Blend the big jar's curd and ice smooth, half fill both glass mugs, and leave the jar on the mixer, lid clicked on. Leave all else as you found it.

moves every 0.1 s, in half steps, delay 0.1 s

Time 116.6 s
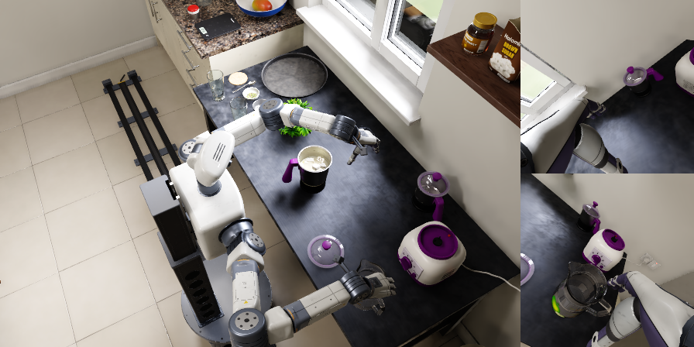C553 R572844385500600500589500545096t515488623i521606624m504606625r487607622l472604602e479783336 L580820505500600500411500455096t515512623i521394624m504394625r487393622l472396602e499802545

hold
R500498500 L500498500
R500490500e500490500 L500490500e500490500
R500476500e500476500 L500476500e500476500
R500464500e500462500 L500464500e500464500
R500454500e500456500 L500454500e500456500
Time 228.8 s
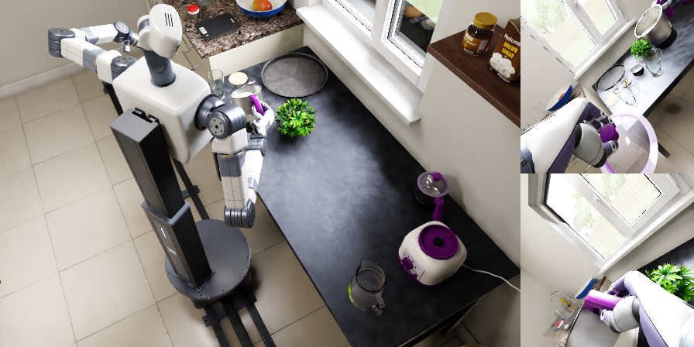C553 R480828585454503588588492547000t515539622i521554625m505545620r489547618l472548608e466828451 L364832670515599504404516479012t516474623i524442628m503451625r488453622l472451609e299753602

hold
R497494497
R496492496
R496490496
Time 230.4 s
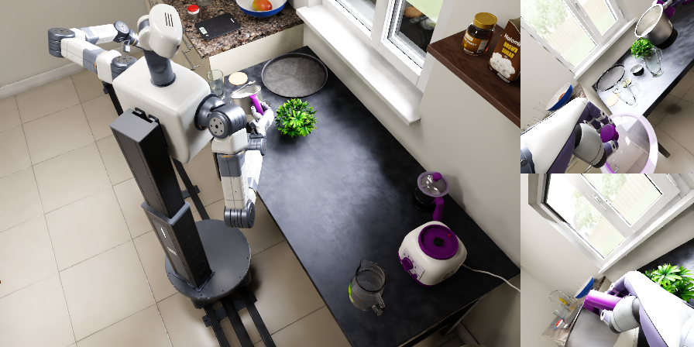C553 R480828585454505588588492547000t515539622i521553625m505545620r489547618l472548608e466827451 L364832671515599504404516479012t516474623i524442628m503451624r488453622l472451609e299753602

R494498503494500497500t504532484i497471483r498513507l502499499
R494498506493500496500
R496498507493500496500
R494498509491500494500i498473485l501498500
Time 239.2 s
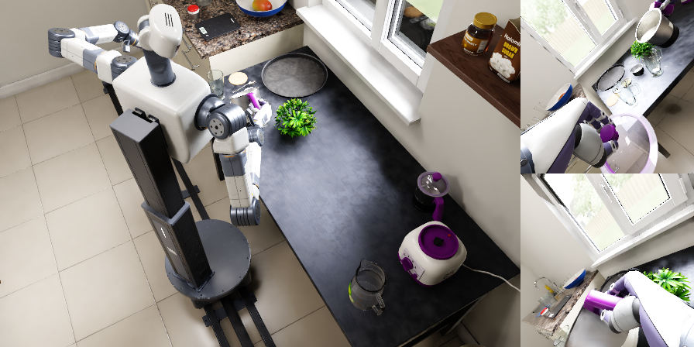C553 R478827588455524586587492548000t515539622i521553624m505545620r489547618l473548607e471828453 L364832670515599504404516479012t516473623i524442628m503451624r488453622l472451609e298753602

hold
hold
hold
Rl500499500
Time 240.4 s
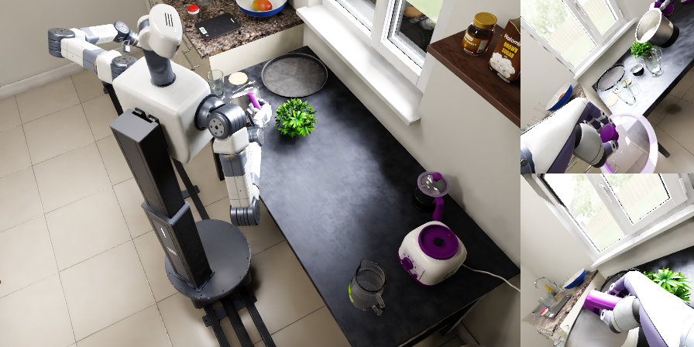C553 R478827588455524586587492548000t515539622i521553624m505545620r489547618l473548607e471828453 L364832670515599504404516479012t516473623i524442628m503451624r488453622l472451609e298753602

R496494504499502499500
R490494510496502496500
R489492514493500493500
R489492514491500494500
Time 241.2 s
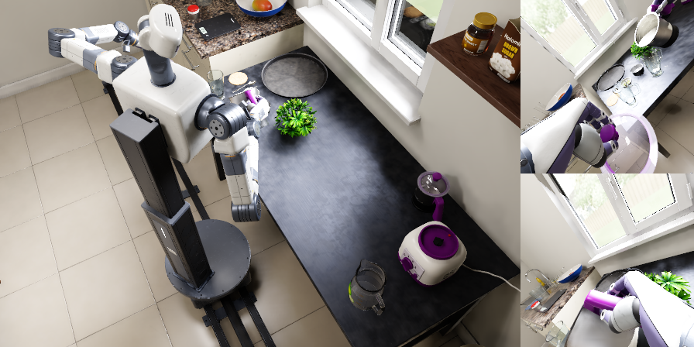C553 R475827592458536583587491548000t515539622i521553624m505545620r489547618l472548608e472831458 L364832671515599504404516479012t516473623i524442628m503451624r488453622l472451609e298753602

R497490503
hold
hold
hold
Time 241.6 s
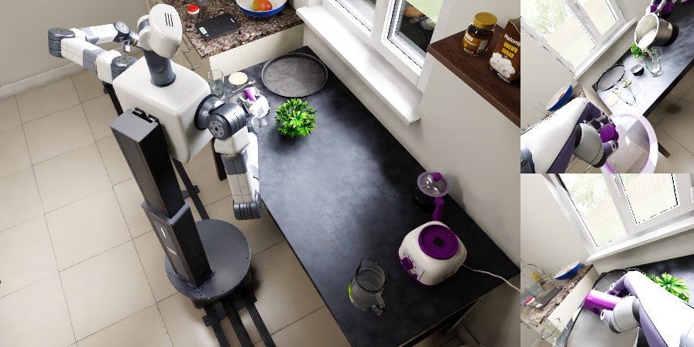C553 R475827593459540582587491549000t515539622i521553624m505545620r489547618l472548608e473831461 L364832671515599504404516479012t516473623i524442628m503451624r488453622l472451609e298753602

R500494497500500500500
hold
R499492499
R497492497497500497500
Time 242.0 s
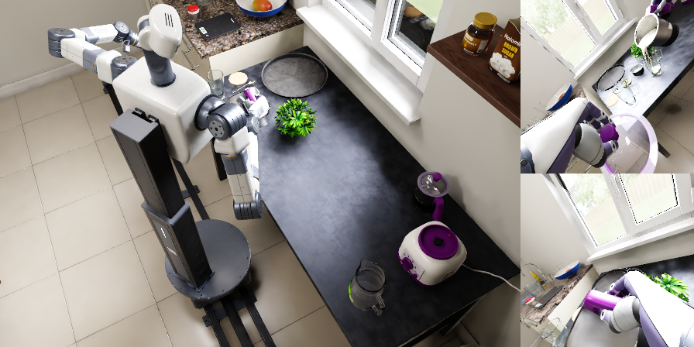C553 R475826593459541581587491549000t515539622i521553624m505545620r489547618l472548608e473831461 L364832670515599504404516479012t516473623i524442628m503451624r488453622l472451609e298753602

R497490497496500496500
R499490499e516500510
R500492500499500499500e514500508
R499494499e507498504
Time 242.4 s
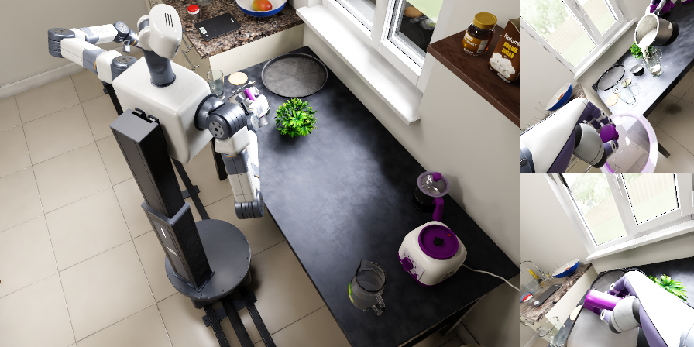C553 R475826593460544580587490549000t515539622i521553624m505545620r489547618l472548608e474832463 L363833670515599504404516479012t516473623i524442628m503451624r488453622l472451609e298753602

hold
hold
Rl502499500
hold
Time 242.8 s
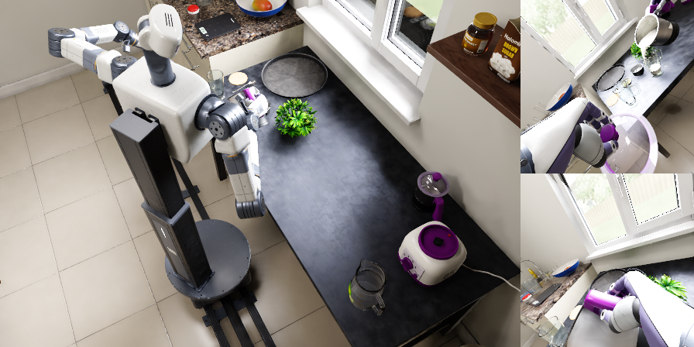C553 R475826593460545580587490549000t515539622i521553624m505545620r489547618l472548608e475832463 L363832670515599504404516479012t516473623i524442628m503451624r488453622l472451609e299753602

hold
hold
R499494499501498501500
hold
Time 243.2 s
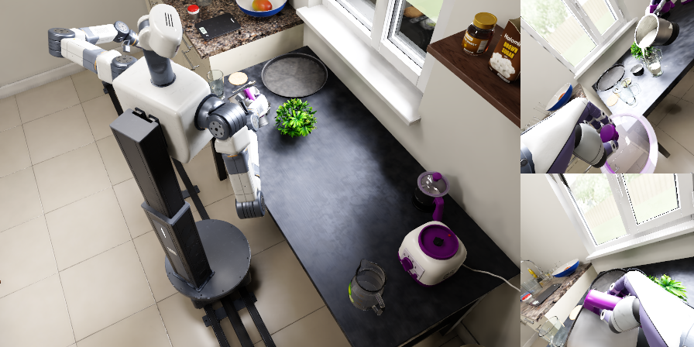C553 R475826593460545580587490549000t515539622i521553624m505545620r489547618l472548608e475832463 L364832670515599504404516479012t516473623i524442628m503451624r488453622l472451609e299753602

R499494499500500500500
hold
R500492497500500500500
R503496494509500506500
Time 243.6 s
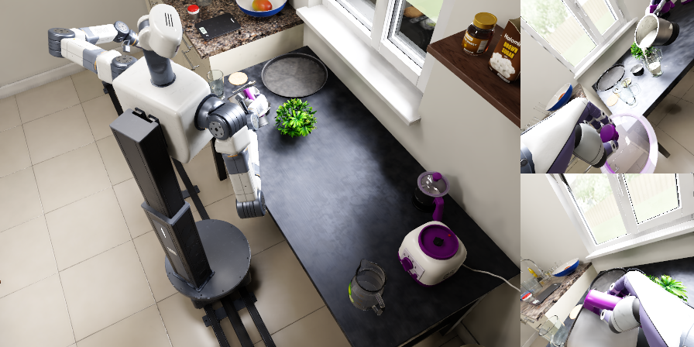C553 R474826593460545580587491549000t515539622i521553624m505545620r489547618l472548608e476832463 L364832670515599504404516479012t516473623i524442628m503451624r488453622l472451609e299753602

R507500487521500512500
R508506483527500515500
R505502486526500514500
R501498493517500511500
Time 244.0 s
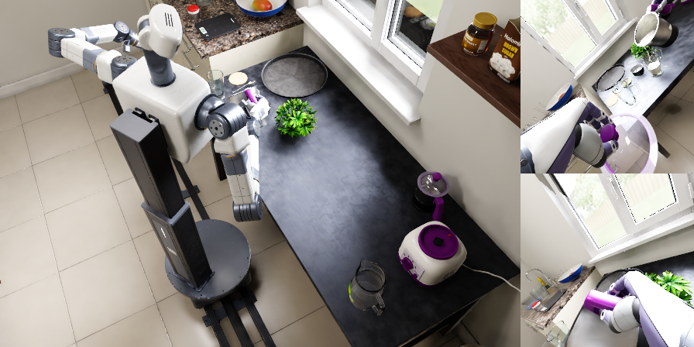C553 R476827592456531585587491548000t515539622i521553624m505545620r489547618l472548608e472830458 L364832670515599504404516479012t516473623i524442628m503451624r488453622l472451609e299753602

hold
R499494499
Rl503498499
hold
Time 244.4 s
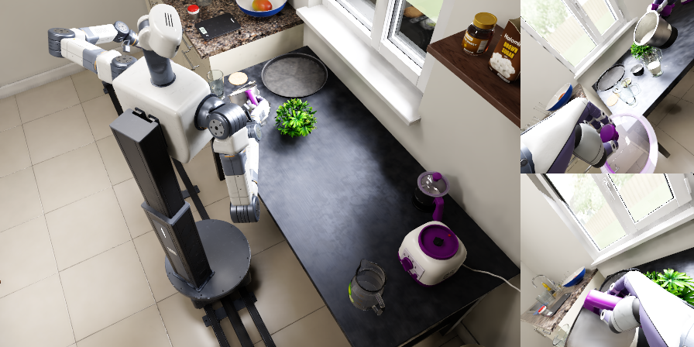C553 R476827592456527585587492548000t515539622i521553624m505545620r489547618l472548608e471830457 L363832671515599504404516479012t516473623i524442628m503451624r488453622l472451609e299753602

hold
hold
hold
hold
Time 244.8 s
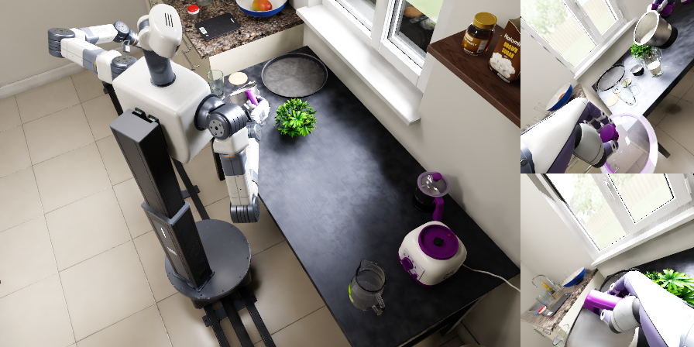C553 R476827592456527585587492548000t515539622i521553624m505545620r489547618l473548608e471830457 L364832670515599504404516479012t516473623i524442628m503451624r488453622l472451609e299753602

hold
hold
Rl500498499
hold
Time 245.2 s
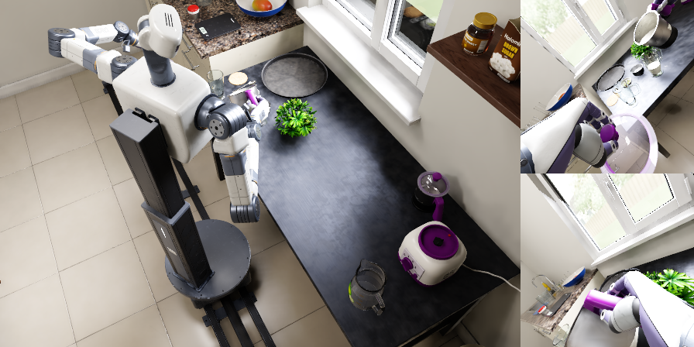C553 R476826592456527585587492548000t515539622i521553624m505545620r489547618l473547607e471830457 L363832670515599504404516479012t516473623i524442628m503451624r488453622l472451609e299753602

hold
hold
Rl501500500
hold
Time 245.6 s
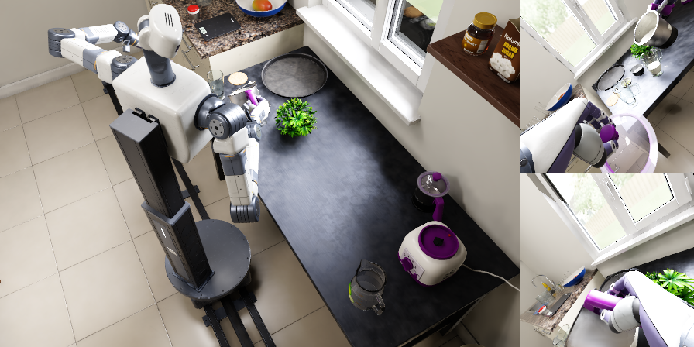C553 R476827592456527585587492548000t515539622i521553624m505545620r489547618l473547607e471830457 L363832670515599504404516479012t516473623i524442628m503451624r488453622l472451609e299753602

hold
hold
hold
hold
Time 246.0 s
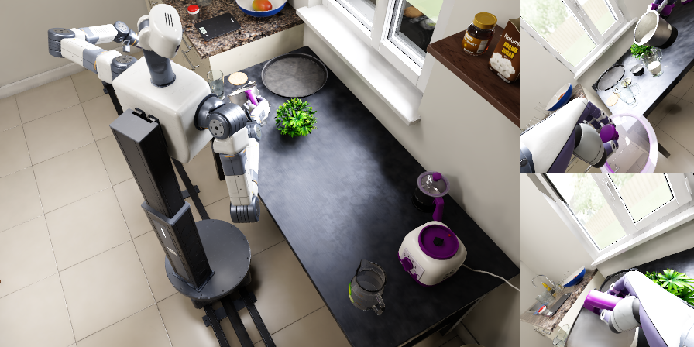C553 R476826592456527585587492548000t515539622i521553624m505545620r489547618l473548607e471830457 L364832670515599504404516479012t516473623i524442628m503451624r488453622l472451609e299753602

hold
hold
hold
R499494499497500497500
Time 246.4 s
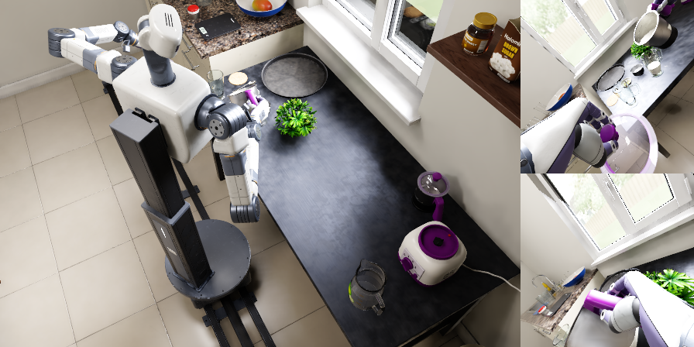C553 R476826592456527585587492548000t515539622i521553624m505545620r489547618l473548607e471830457 L364832670515599504404516479012t516473623i524442628m503451624r488453622l472451609e299753602

R499492499493500493500
R499492499487500490500
R497492500487500490500
R497492500486500492500
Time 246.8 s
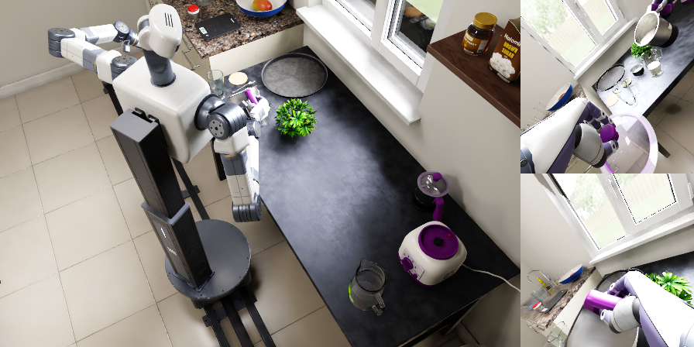C553 R476826592457535583587491548000t515539622i521553624m505545620r489547618l473548607e473830458 L363832670515599504404516479012t516473623i524442628m503451624r488453622l472451609e299753602

R496492501487500490500
R496488504487500490500
R494488506489500492500
R496488504493500496500
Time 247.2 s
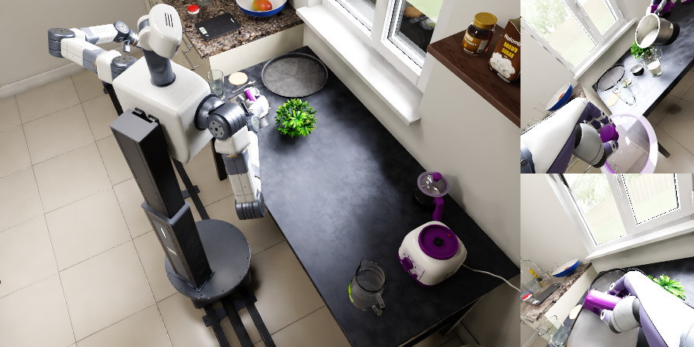C553 R475826593460547579586490549000t515539622i521553624m505545620r489547618l473548607e476832463 L363832670515599504404516479012t516473623i524442628m503451624r488453622l472451609e299753602

hold
R500494497500500500500l500499500
hold
hold
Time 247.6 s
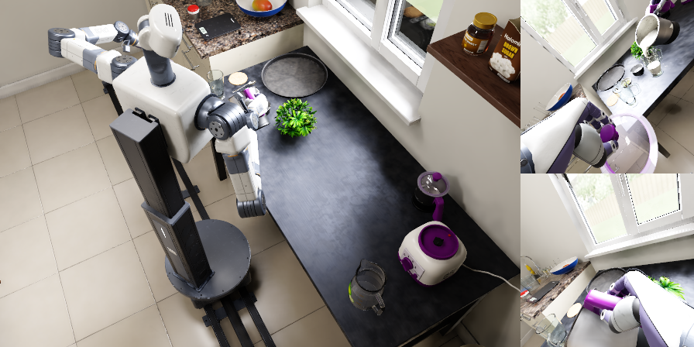C553 R475826593461549578586490550000t515539622i521553624m505545620r489547618l472548608e476832464 L363832670515599504404516479012t516473623i524442628m503451624r488453622l472451609e299753602

hold
R499496499500500500500
R499494499499500499500
R499494499497500497500e513500510
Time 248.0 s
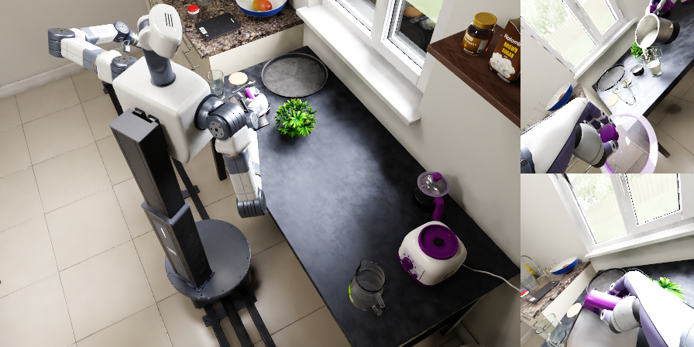C553 R475826593461549578586490550000t515539622i521553624m505545620r489547618l472548608e476832464 L364832670515599504404516479012t516473623i524442628m503451624r488453622l472451609e299753602

R500492500e513500510
Re507500507
R499494499500500500500
hold
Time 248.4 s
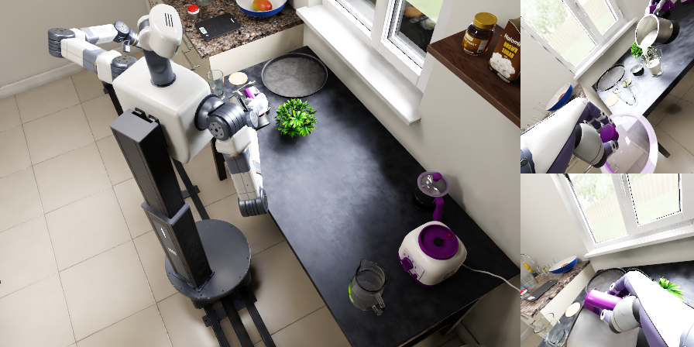C553 R475826594461551577586490550000t515539622i521553624m505545620r489547618l472548608e478832465 L364832670515599504404516479012t516473623i524442628m503451624r488453622l472451609e298753602

hold
hold
R500494497
R501494496503500503500
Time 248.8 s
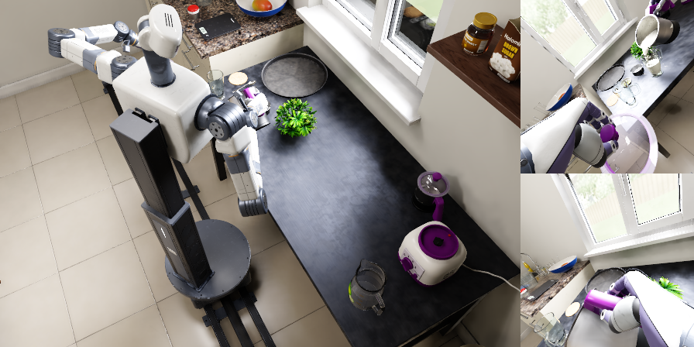C553 R474826593461551577586490550000t515539622i521553624m505545620r489547618l472548608e478832466 L363832670515599504404516479012t516473623i524442628m503451624r488453622l472451609e298753602

R504496493513500510500
R506500489523500514500
R503500489526500514500
R500498494521500512500
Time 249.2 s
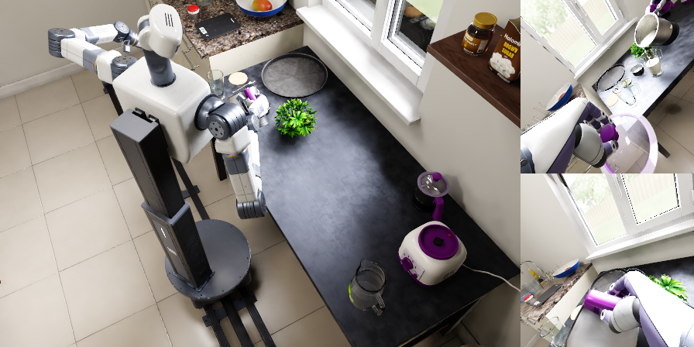C553 R475826593459541581587491549000t515539622i521553624m505545620r489547618l472548608e476831462 L364832671515599504404516479012t516473623i524442628m503451624r488453622l472451609e298753602

R499494499l502499499
R499494499506500503500
hold
hold
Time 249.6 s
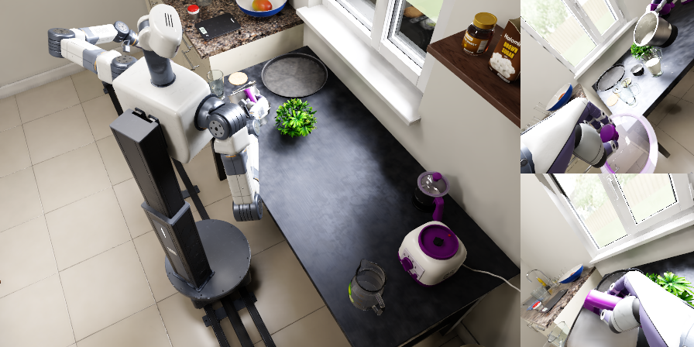C553 R475826593457534584587491548000t515539622i521553624m505545620r489547618l473548607e473831459 L363832671515599504404516479012t516473623i524442628m503451624r488453622l472451609e298753602

hold
hold
Lt506463485
hold
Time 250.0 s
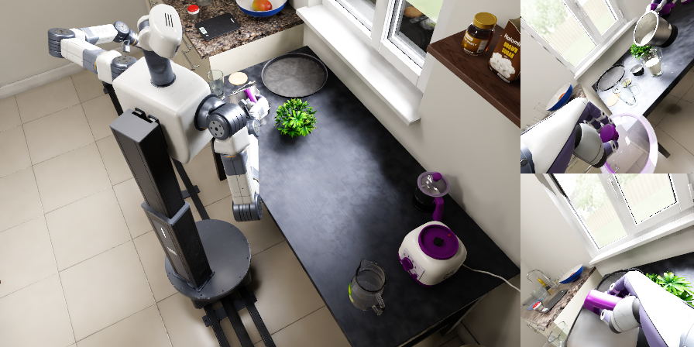C553 R475825592457534584587491548000t515539622i521553624m505545620r489547618l473548607e473831459 L363832670515599504404516479012t516473623i524442628m503451624r488453622l472451609e298753602

hold
hold
hold
hold
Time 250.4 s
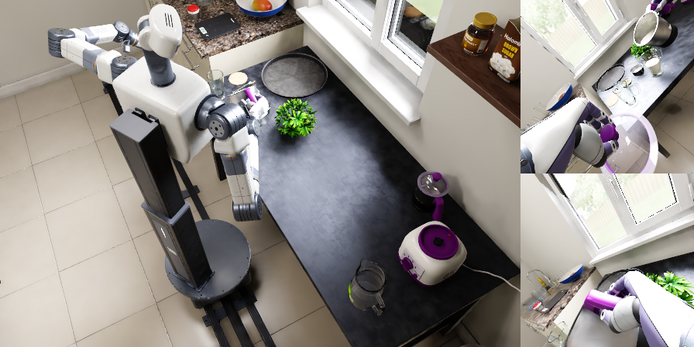C553 R475825593457534584587491548000t515539622i521553624m505545620r489547618l473548607e473831459 L363832670515599504404516479012t517473623i524442628m503451624r488453622l472451609e298753602

hold
hold
hold
hold
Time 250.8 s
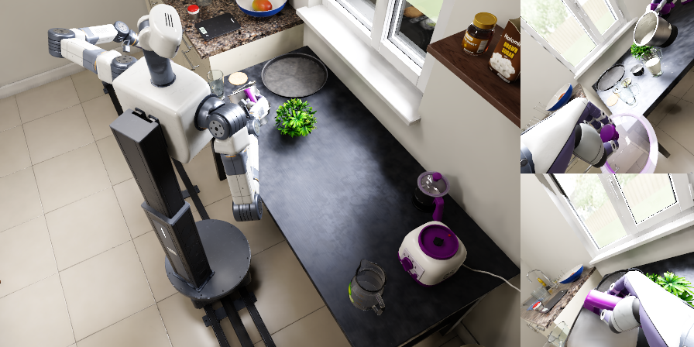C553 R475825593457534584587491548000t515539622i521553624m505545620r489547618l473548607e473831459 L363832670515599504404516479012t517473623i524442628m503451624r488453622l472451609e298753602

hold
R501484501503498503500
R504472504504496504500
R507456510507494504500i498473486l499499500
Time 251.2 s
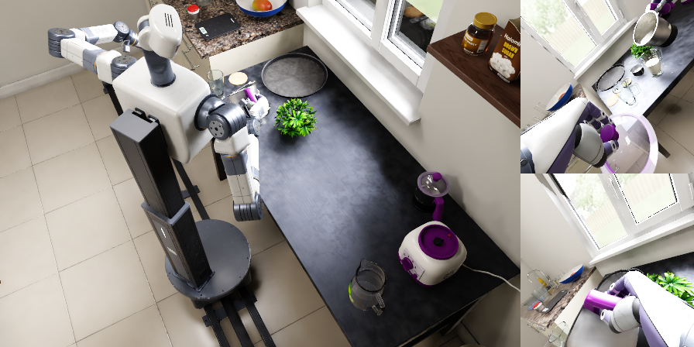C553 R475824593456533584587491549000t515539622i521553624m505545620r489547618l473548607e473831460 L363832670515599504404516479012t517473623i524442628m503451624r488453622l472451609e298753602

R509448514507492504500
R509438525507490504500i498472484
R508438535507488504500e573494551
R505444549507486504500
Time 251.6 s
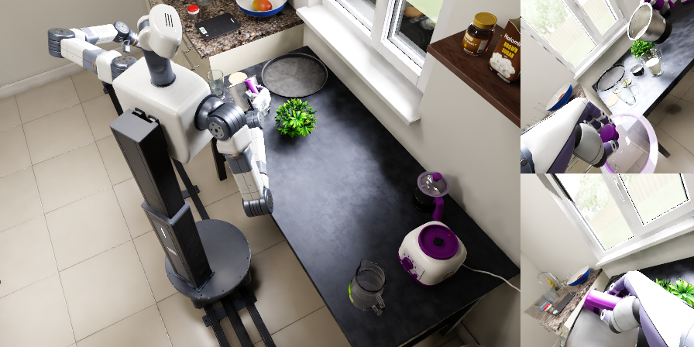C553 R477815597451529582584492553000t515539622i521554624m505545620r489547618l472548607e482831464 L363832670515599504404516479012t517473623i524442628m503451624r488453622l472451609e298753602

R502454564507484504500i498473485l501499500
R498462576506480503500
R494470584504480501500
R490476588501480501500i498472484
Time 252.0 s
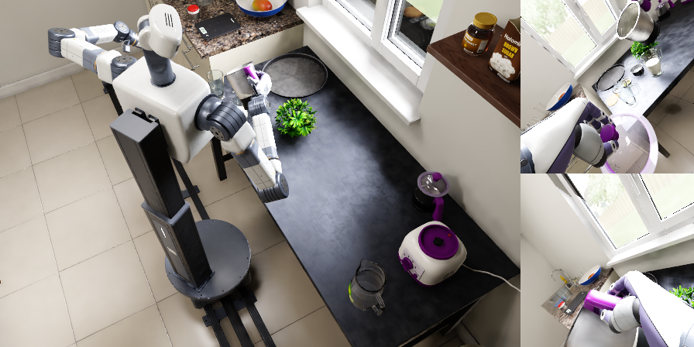C553 R476807612440526576576491564000t515539622i521553624m505545620r489547618l472548608e499828484 L363832670515599504404516479012t517473623i524442628m503451624r488453622l472451609e299753602

R484482588501480501500
R480490587501480499500
R476496585501480499500i498473485
R473502585499480499500
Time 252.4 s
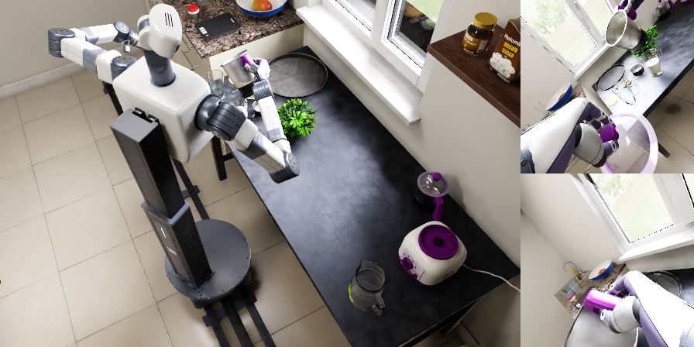C553 R472805628430526567567491574000t515539622i521553624m505545620r489547618l472548608e508823502 L363832671515599504404516479012t517473623i524442628m503451624r488453622l472451609e299753602

R470504585499480499500
R469510581499482496500e528450589
R468516573499482496500
R472524560499486496500
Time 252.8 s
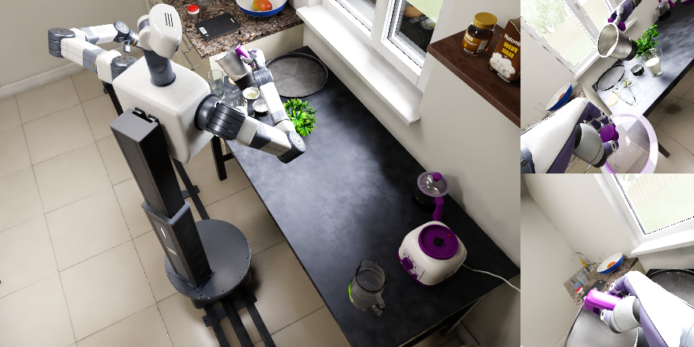C553 R466808642424529558558491581000t515539622i521553624m505545620r489547618l472548608e512816515 L363833671515599504404516479012t517473623i524442628m503451624r488453622l472451609e299753602

R478532548499488496500i498472484l502498499
R481542537499492496500
R485546527499494496500
R488548519499496496500
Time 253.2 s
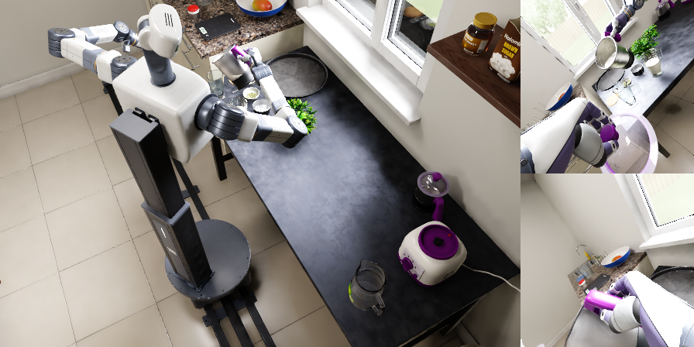C553 R462816652420533551551491586000t515539622i521553624m505545620r489547618l472548607e514808527 L363833671515599504404516479012t517473623i524442628m503451624r488453622l472451609e298753602

R489542514499496496500
R492532509
R494522506500498497500i498473485
R496508501
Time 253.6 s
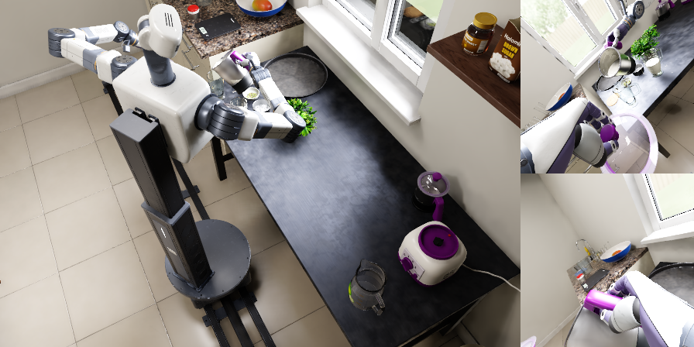C553 R460825655420536548549491587000t515539622i521553624m505545620r489547618l472548607e513806532 L363833671515599504404516479012t517473623i524442628m503451624r488453622l472451609e298753602

Lt504464485
R500494497
hold
hold
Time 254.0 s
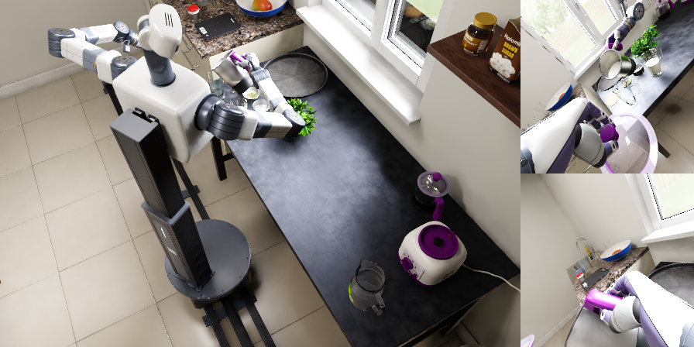C553 R459826655420537548548490587000t515539622i521553624m505545620r489547618l472548607e513805533 L363833671515599504404516479012t516474623i524442628m503451624r488453622l472451609e298753602

hold
hold
hold
hold
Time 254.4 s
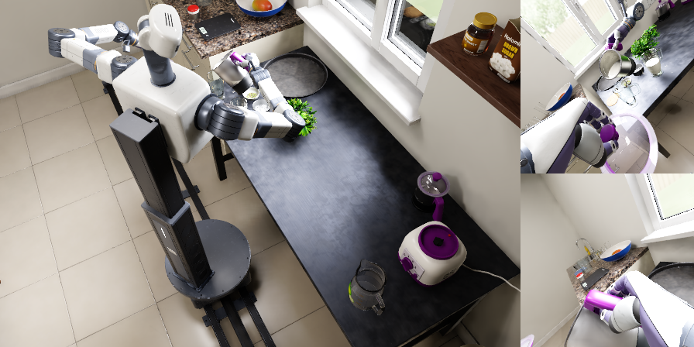C553 R459826655420537548548490587000t515539622i521553624m505545620r489547618l472548607e513805533 L363833671515599504404516479012t516474623i524442628m503451624r488453622l472451609e298753602

R496496499497498497500
R492496500494498492500
R490496502493500487500
R490494502496500487500
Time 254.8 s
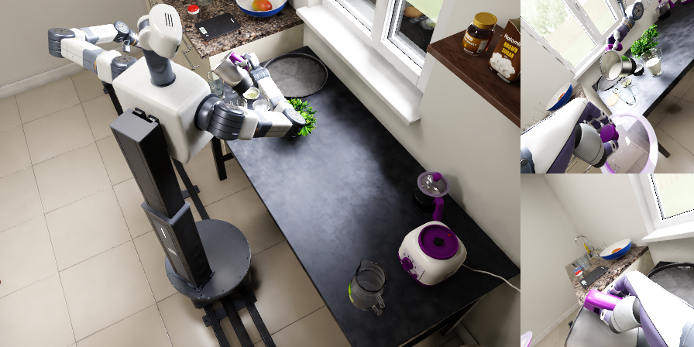C553 R459826655422541546547491588000t515539622i521553624m505545620r489547618l472548607e513805534 L364833671515599504404516479012t516474623i524442628m503451624r488453622l472451609e298753602

R492494500496500490500
R492492500496500490500
R494490500496500490500
R494488500497500492500
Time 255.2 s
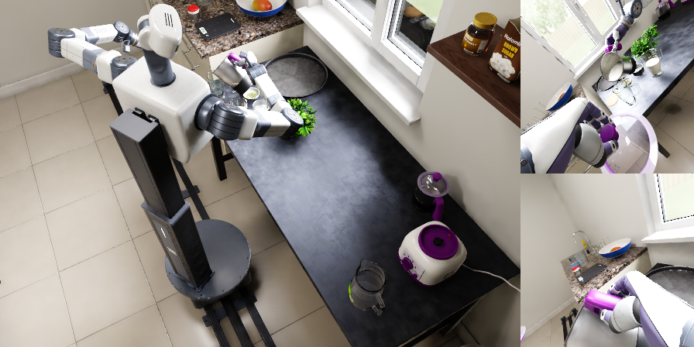C553 R457827656425549545547491588000t515539622i521553624m505545620r489547618l472548607e511805535 L363833671515599504404516479012t516474623i524442628m503451624r488453622l472451609e298753602

R494488500497500494500
R494488500497500494500
R496490499
hold
